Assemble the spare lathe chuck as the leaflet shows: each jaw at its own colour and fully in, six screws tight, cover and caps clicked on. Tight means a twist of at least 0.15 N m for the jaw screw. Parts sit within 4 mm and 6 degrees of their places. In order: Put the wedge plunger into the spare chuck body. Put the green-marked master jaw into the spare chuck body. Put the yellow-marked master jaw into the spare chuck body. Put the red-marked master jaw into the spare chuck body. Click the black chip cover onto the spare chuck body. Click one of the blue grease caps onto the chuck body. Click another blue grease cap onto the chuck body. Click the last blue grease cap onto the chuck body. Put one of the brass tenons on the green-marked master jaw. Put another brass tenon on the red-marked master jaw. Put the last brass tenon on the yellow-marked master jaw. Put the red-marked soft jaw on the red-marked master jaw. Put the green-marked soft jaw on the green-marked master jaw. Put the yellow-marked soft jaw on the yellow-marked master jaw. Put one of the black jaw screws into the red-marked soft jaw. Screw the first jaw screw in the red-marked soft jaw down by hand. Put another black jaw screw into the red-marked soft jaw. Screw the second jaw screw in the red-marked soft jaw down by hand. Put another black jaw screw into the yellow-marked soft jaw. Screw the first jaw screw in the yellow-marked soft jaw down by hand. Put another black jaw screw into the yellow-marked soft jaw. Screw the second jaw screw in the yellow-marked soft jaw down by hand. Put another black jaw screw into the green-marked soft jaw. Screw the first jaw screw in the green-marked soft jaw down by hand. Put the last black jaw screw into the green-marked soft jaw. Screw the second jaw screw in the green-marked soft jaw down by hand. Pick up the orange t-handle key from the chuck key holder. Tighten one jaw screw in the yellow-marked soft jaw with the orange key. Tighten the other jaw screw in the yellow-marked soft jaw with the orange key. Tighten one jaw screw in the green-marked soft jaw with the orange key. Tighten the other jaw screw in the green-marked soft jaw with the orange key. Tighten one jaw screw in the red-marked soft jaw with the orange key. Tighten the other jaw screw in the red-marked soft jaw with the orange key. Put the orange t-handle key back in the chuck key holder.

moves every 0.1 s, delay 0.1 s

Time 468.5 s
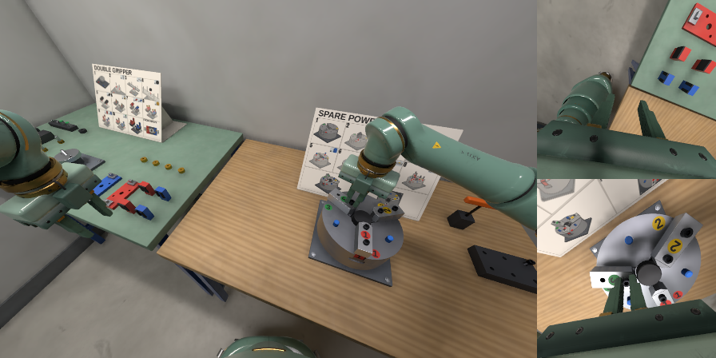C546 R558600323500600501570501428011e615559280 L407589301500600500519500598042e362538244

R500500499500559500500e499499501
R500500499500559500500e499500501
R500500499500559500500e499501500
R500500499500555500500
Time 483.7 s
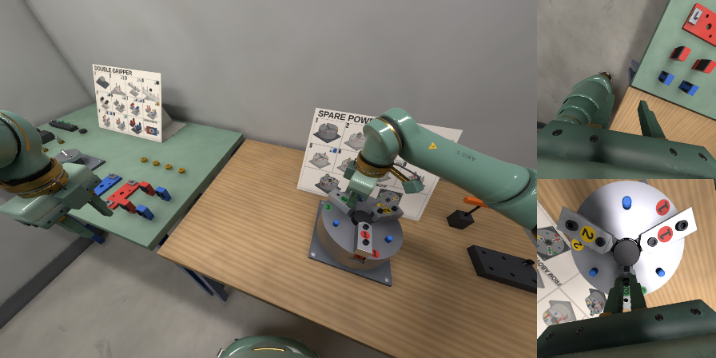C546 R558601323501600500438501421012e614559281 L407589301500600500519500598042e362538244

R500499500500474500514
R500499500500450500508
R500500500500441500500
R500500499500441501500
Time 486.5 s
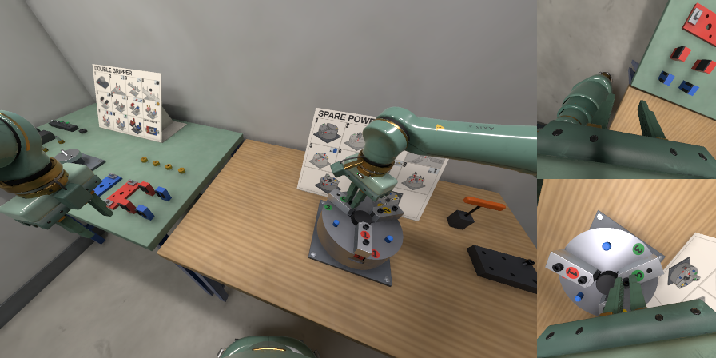C546 R557601323499600499469500595011e616537282 L407589301500600500519500598042e362538244

R500500499500560500500
R500500499500560500500
R500500499500560500500
R500500499500559500500
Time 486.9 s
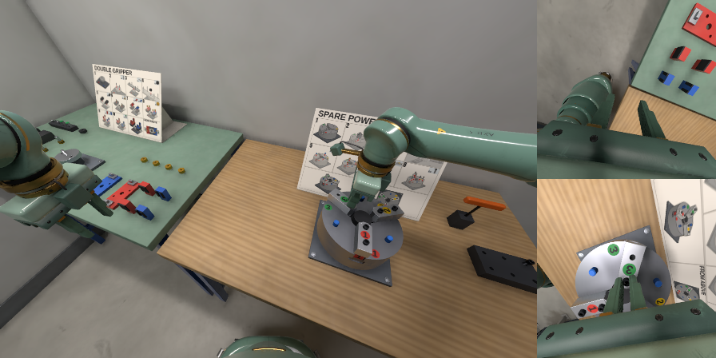C546 R557601323499600500555500583011e617541281 L407589301500600500519500598042e362538244

R500499499500559500500
R500499500500559500500
R500499500500559500500
R500499500500559500500
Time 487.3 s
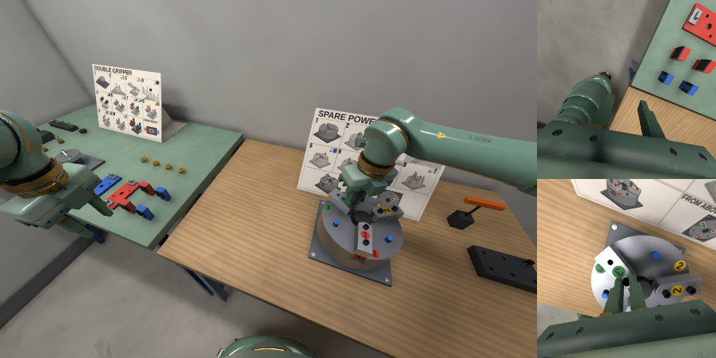C546 R558601323499600501600501509011e617545281 L407589301500600500519500598042e362538244

R500499500500560500500
R500499500500559500500
R500499500500559500500
R500499500500559500500
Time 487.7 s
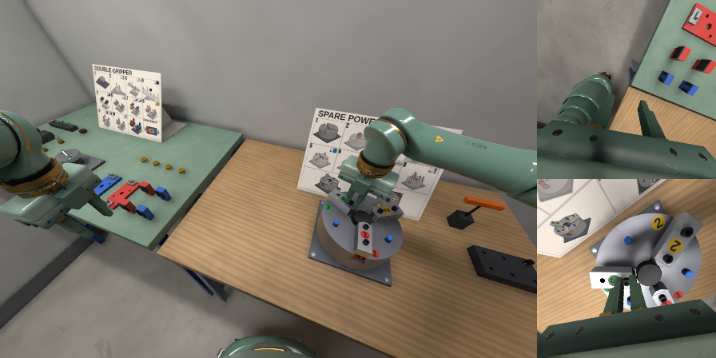C546 R558601323500600501569501428011e617550281 L407589301500600500519500598042e362538244

R500499499500559500500
R500499499500558500500
R499499500500558500500
R499499500500555500500
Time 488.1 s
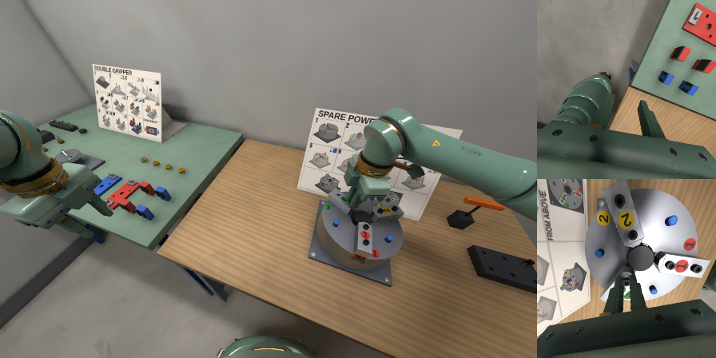C546 R558601323501600501488501401011e615556280 L407589301500600500519500598042e362538244

R500499500500535500500
hold
hold
hold
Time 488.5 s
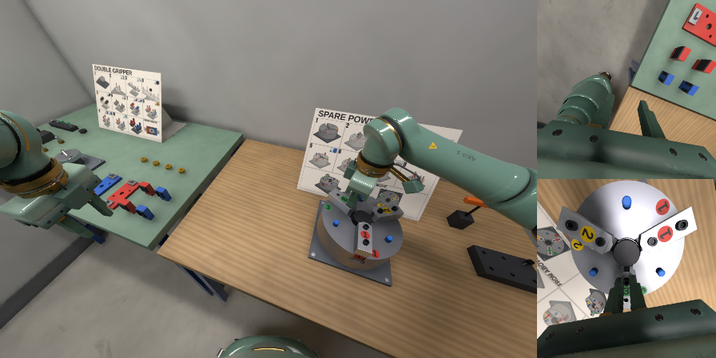C546 R558601323501600500439501421011e614559281 L407589301500600500519500598042e362538244

R500499500500500500514
R500499500500500500510
hold
R500500499
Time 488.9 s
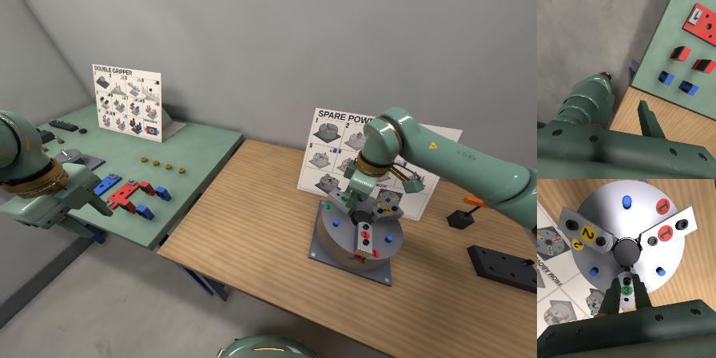C546 R558601323501600500439501421021e614559281 L407589301500600500519500598042e362538244

R500492499
R501478499
R513477496500495500500
R533491490500488500500
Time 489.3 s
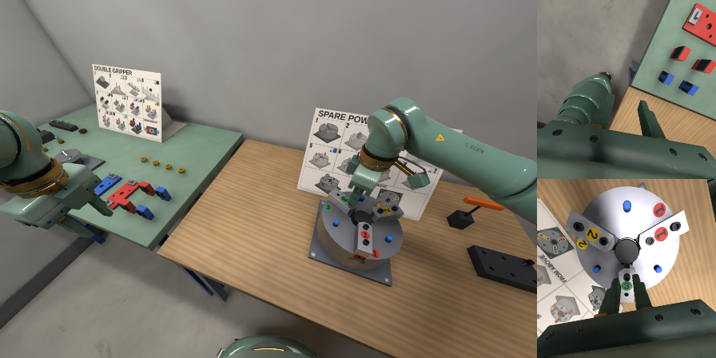C546 R558595323501600500439501420021e615557281 L407589301500600500519500598042e362538244

R547504486500484501505
R551509485500483501500
R552510485500482500500
R551509485499482499500
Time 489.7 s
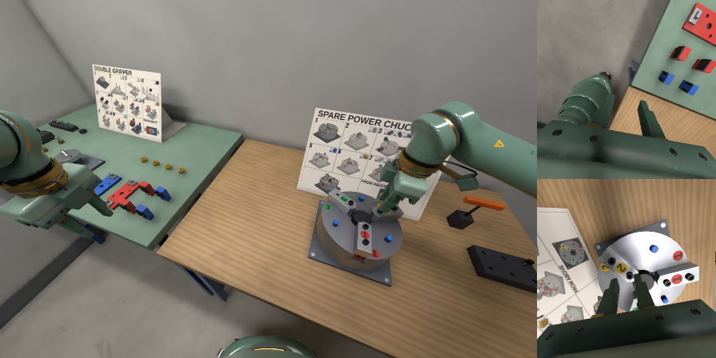C546 R578597317500600501460500408026e626553267 L407589301500600500519500598042e362538244

R550509486499483500500
R552510486500483500500
R552510485500482500500
R551509485500482500500
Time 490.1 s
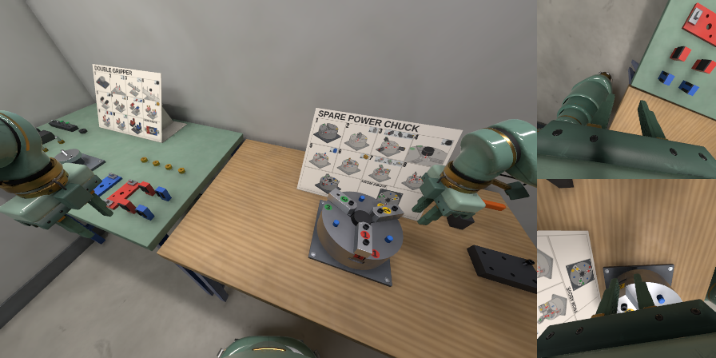C546 R601601311500600500486500401026e635548249 L407589301500600500519500598042e362538244

R551509486500482500500
R550509486500483499500
R550509485500483499500
R551509485500482500500
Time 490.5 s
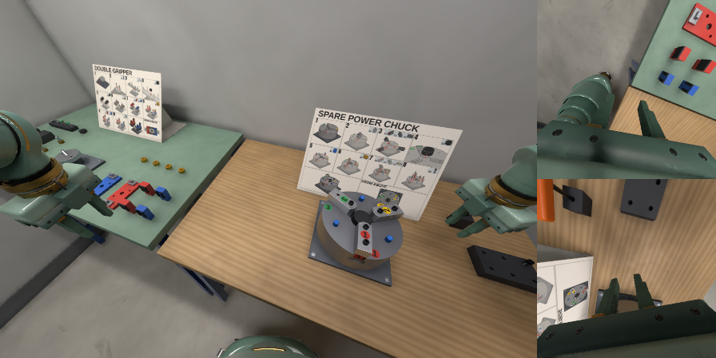C546 R620605305500600500509500400026e638542236 L407589301500600500519500598042e362538244

R551509486500482500500
R551509486500483499500
R551510486500483499500
R551510485500482500500
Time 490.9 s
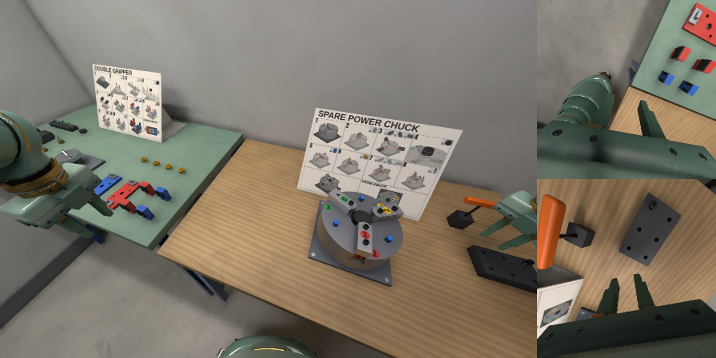C546 R645610298500600500538500408026e638538229 L407589301500600500519500598042e362538244

R551509486500482500500
R551509486500482499500
R544512488500485499500
R530516491500489499500
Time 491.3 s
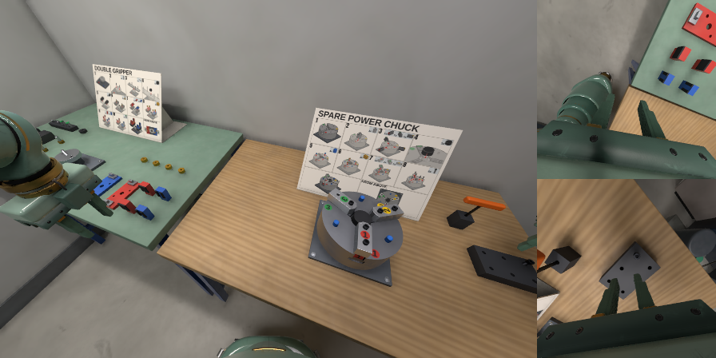C546 R667614292499600499561500421026e638538229 L407589301500600500519500598042e362538244

R516515495500494499500
R506507499
hold
hold
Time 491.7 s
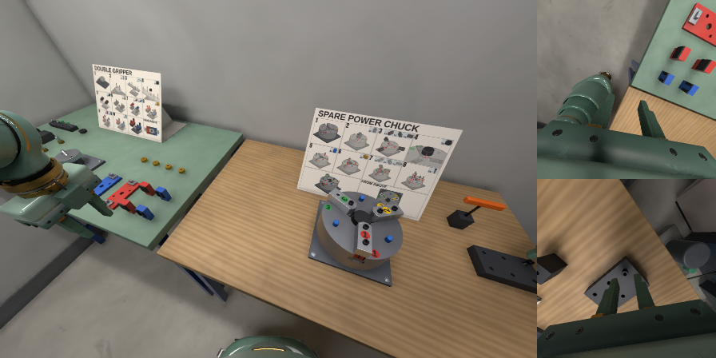C546 R673619290500600499567500426026e638541231 L407589301500600500519500598042e362538244

hold
hold
R501506502501500500500
R503512503
R502514502
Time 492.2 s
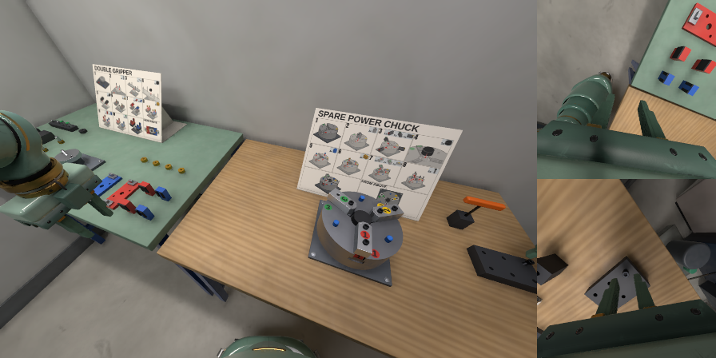C546 R673619290500600500567500426026e638541232 L407589301500600500519500598042e362538244

R501512501
R500507500
R500502499
hold
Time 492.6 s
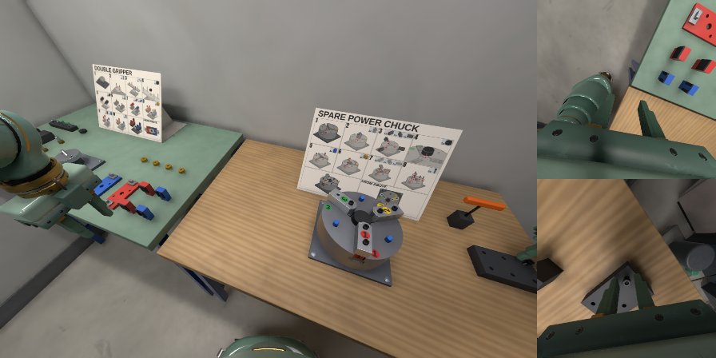C546 R674625291500600500567500426026e638544234 L407589301500600500519500598042e362538244

R500500500500500500474
hold
hold
hold
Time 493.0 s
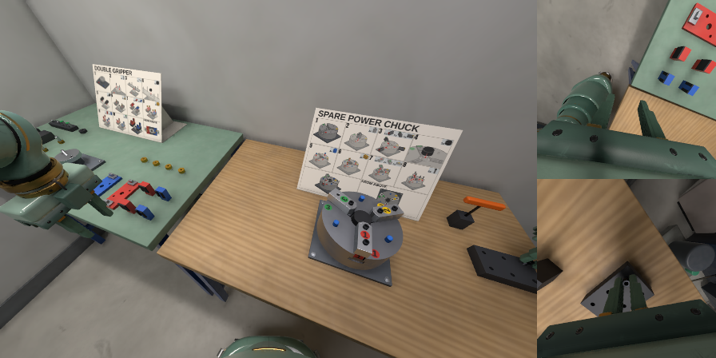C546 R674625291500600500567500426012e638544234 L407589301500600500519500598042e362538244

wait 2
R500483500
R498466500500498500500
R490456502500492500500
R480454506500484501500
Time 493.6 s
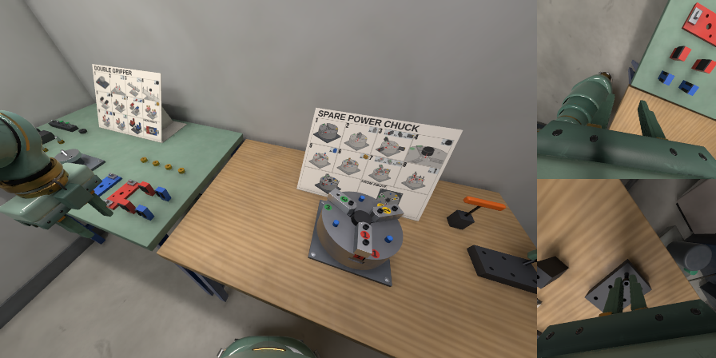C546 R674618291500600500568500426012e638541232 L407589301500600500519500598042e362538244

R468463510500475501500e501492489
R459476513500467501500e501498494
R455486514499464501500
R454491514499463501500
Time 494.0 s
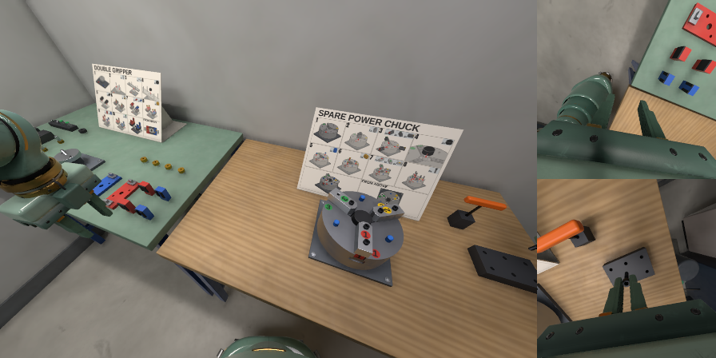C546 R661602295500600501589500455012e638537227 L407588301500600500519500598042e362538244

R453493514500462501500
R453493515500463501500
R453493514500463501500
R454494514500463501500
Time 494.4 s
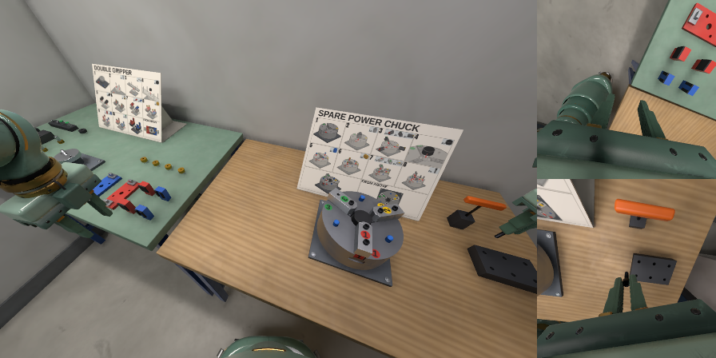C546 R642598302500600500600500508012e638538229 L407588301500600500519500598042e362538244

R454493514500464501500
R454493514500464500500
R455493514500464500500
R455493514500464501500
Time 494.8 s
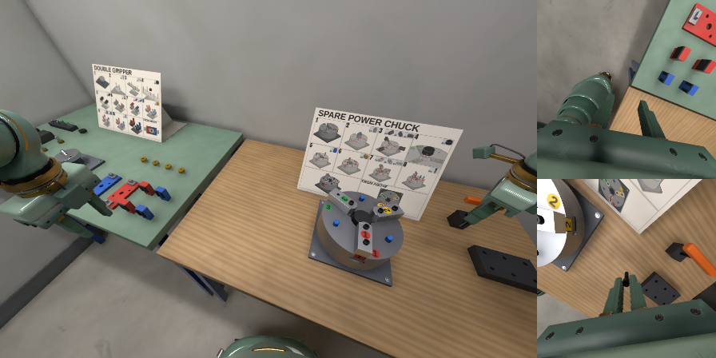C546 R622596308500600500580500560012e638542237 L407588301500600500519500598042e362538244

R455493514499463501500e493508530
R455493514500463500500
R455492514500464500500
R454493513500464501500
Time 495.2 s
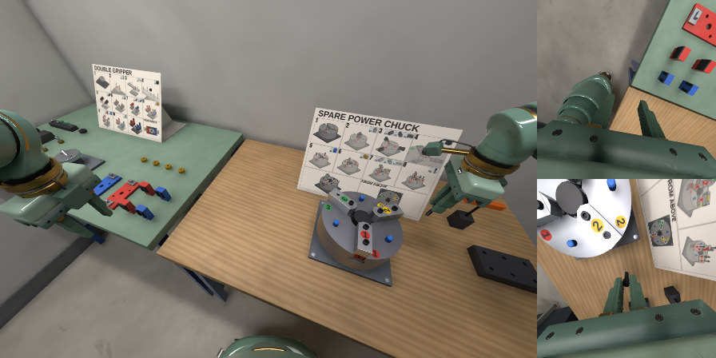C546 R602593315500600500536500593012e635546250 L407589301500600500519500598042e362538244

R454493514500463501500
R455493514500463500500
R455492514500464500500
R455492514500464501500
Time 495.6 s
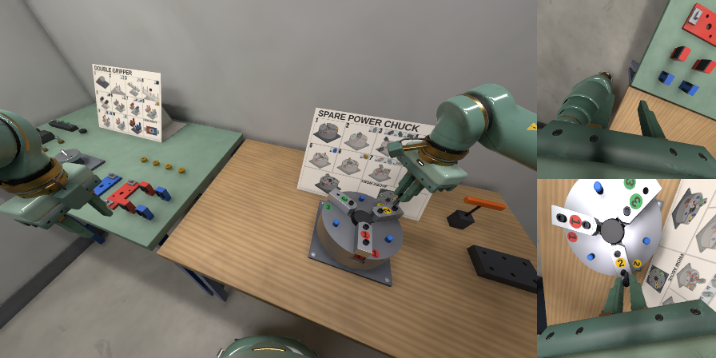C546 R582590321500600499482501598012e628547266 L407589301500600500519500598042e362538244

R455493514500464501500
R455493514500464500500
R455493514501463500500
R458496512501466501500
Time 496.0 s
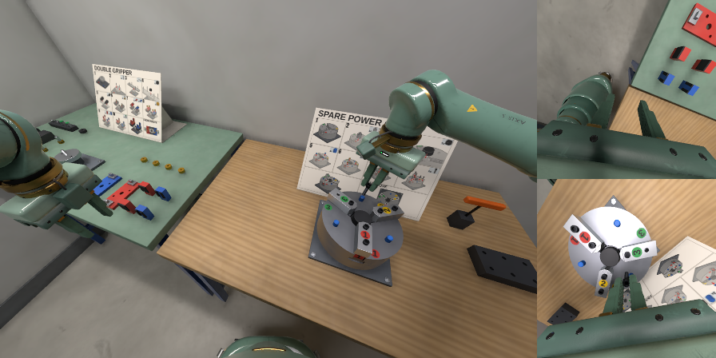C546 R563587327500600499433501574012e617544281 L407589301500600500519500598042e362538244

R473507508500478501500
R489516503500491501500
R498513500
hold
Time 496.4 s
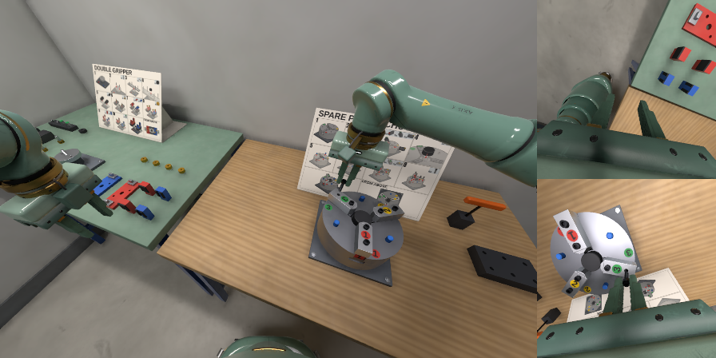C546 R551589331500600499412501547012e609544289 L407589301500600500519500598042e362538244

hold
hold
R501500499
R501502499
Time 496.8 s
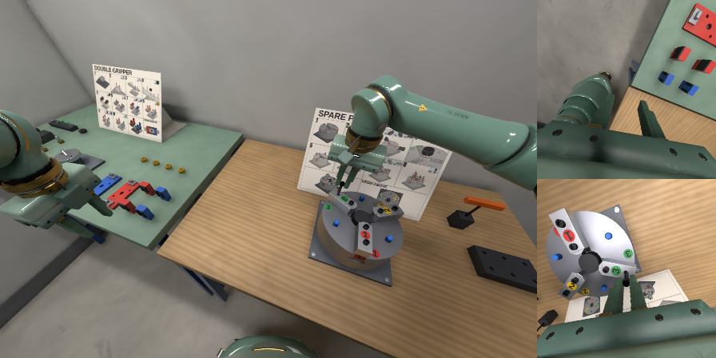C546 R550590331500600500412500547012e609545289 L407589301500600500519500598042e362538244

R501503500500500499500
R502503500
R502503500
R501504500
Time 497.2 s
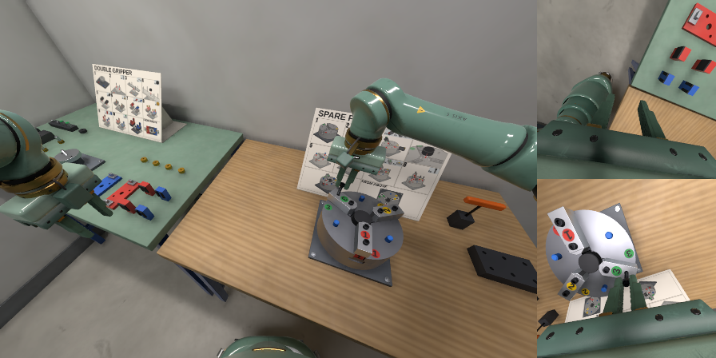C546 R551592331501600499412501547012e609545289 L407589301500600500519500598042e362538244

R500504500
R500505500
R500505500
R500505499
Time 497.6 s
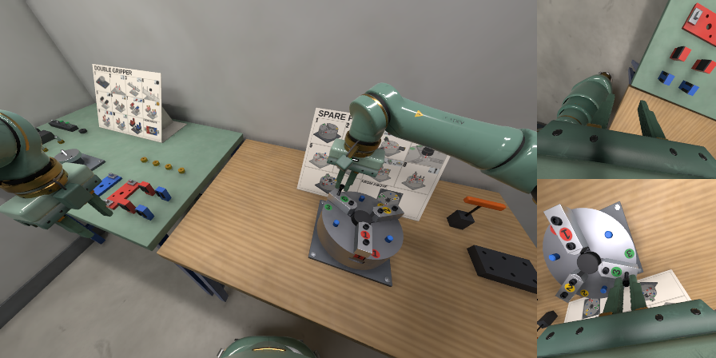C546 R551594331501600499412501547012e609546289 L407589301500600500519500598042e362538244

R500504499e500507499
R500504499
R500505499
R500505500
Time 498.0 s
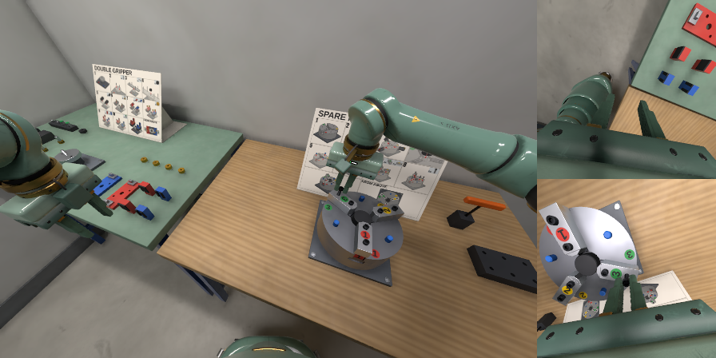C546 R551596331501600499412501547012e609549288 L407589301500600500519500598042e362538244

R500504500
R500504500
R500505499
R500505499
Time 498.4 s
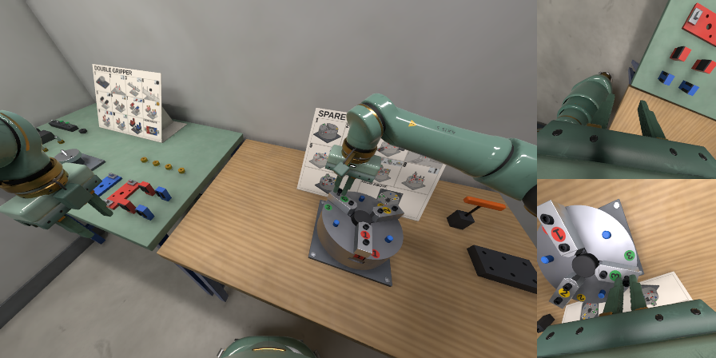C546 R551598331501600499412501547012e609550288 L407589301500600500519500598042e362538244

R501505500
R501505500
R500504499
R501499500
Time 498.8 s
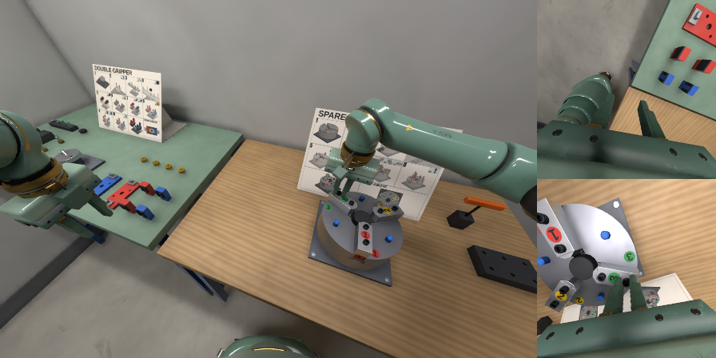C546 R551600331501600499412501547012e609551288 L407589301500600500519500598042e362538244

hold
hold
hold
hold
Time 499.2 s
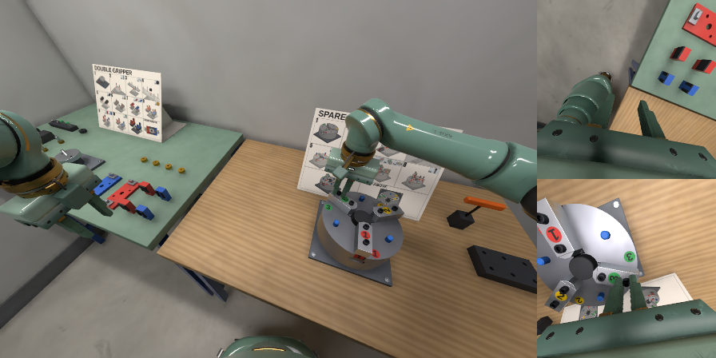C546 R551600331500600499412501547012e609551288 L407589301500600500519500598042e362538244

hold
R501500500501525500500
R501500500501550500500
R501500500500559500500
R501500500500559500500e497515499
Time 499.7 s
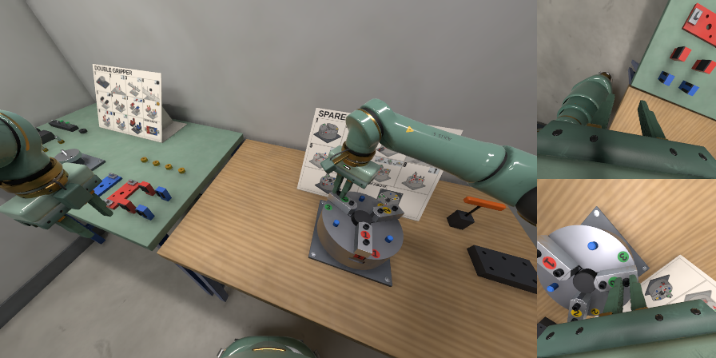C546 R551600331500600499443501582012e609553288 L407589301500600500519500598042e362538244

R501500500500560500500e498511499
R501500500500559500500e499504499
R501500500500560499500e500501499
R501500499500559499500e500501500
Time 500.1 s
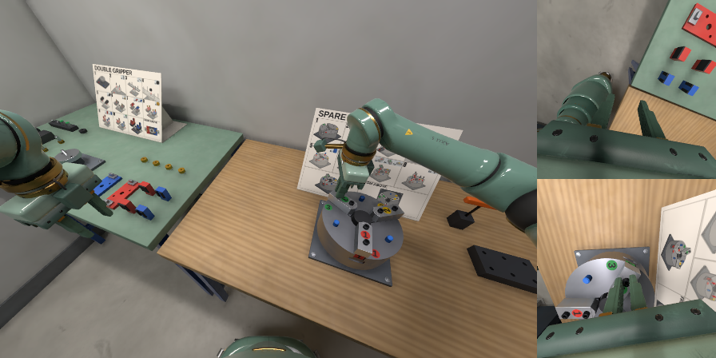C546 R551601331499600499529501596012e608557287 L407589301500600500519500598042e362538244

R501500499500560499500e501501500
R500500500500559500500e501499500
R500500500500559500500e501499499
R500500500500559500500
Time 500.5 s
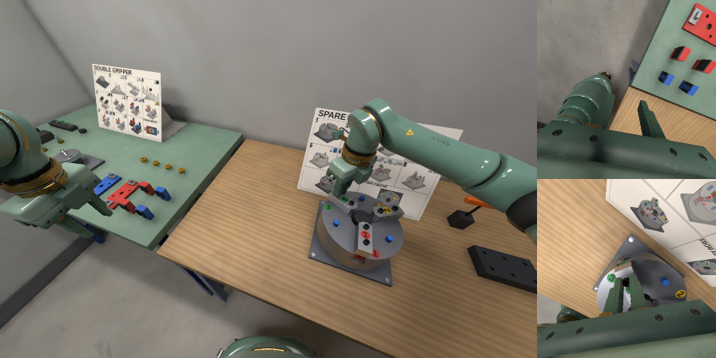C546 R551600331499600500593501537012e608557287 L407588301500600500519500598042e362538244

R500500500500560499500e499502500
R500500500500559499500e501497500
R500500500500559500500e501497500
R500500500500559500500e500500500
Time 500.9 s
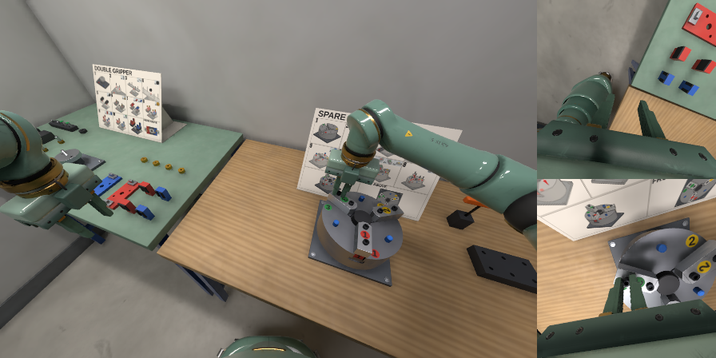C546 R551601331499600500592501461012e608558287 L407589301500600500519500598042e362538244

R500500500500560500500e500500500
R500500500500560500500e499500501
R499500500500559500500e499500501
R499501500500560500500e499499501
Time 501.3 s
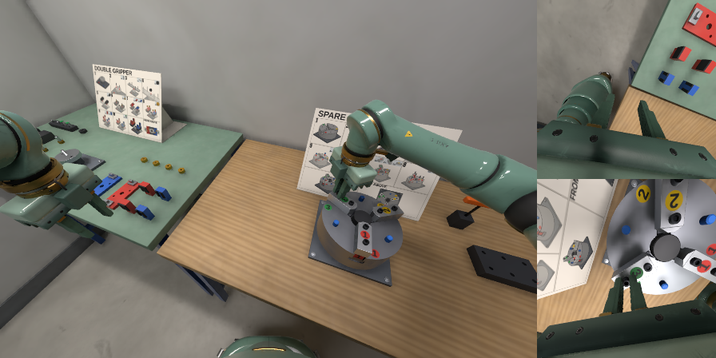C546 R551601331500600501516501401012e608558287 L407589301500600500519500598042e362538244

R499501500500559500500
R500501500500555500500
R499501500500535500500
hold
